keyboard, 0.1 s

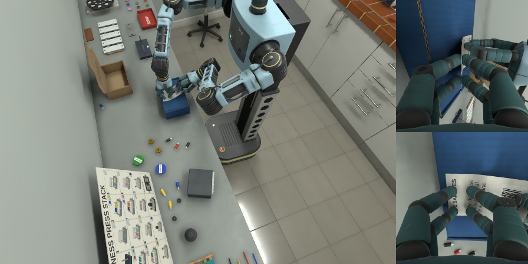R -196 937 713, -4 100 -1, 95 4 31, 12, tips 19 -15 131, 19 14 131, -19 14 131, -19 -14 131. L -122 921 738, -84 48 -27, -46 -88 -15, 0, tips 18 6 130, 19 -7 130, -19 -7 130, -19 5 130. Base. Camera 1883, -2 89 45, 100 2 0

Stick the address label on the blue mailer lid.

L> middle 0 1 -1
